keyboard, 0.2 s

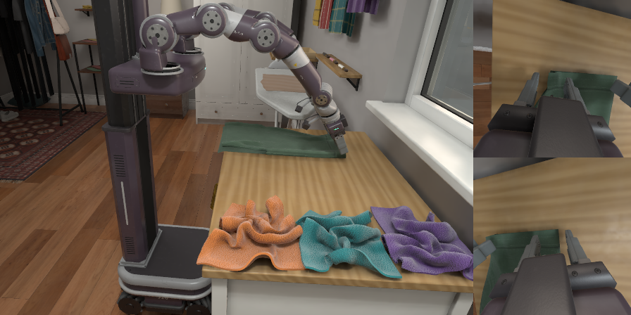R 398 469 1103, 47 87 13, 5 12 -99, 52. L 403 470 1281, 45 88 -17, -14 -12 -98, 52. Base. Camera 680, 1 43 90, 100 -3 0

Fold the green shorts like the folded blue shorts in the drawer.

R> d2 f15 s1 L> d2 f15
